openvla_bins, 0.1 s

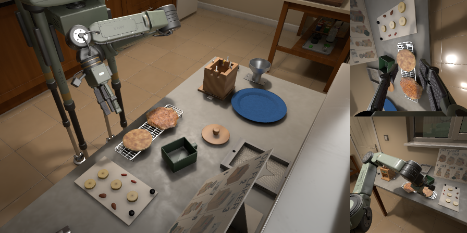R -211 -28 876, 37 88 29, -61 -1 79, 50. Base. Camera 711, 1 -74 -67

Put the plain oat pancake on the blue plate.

132 133 130 126 123 120 107 128 128 128
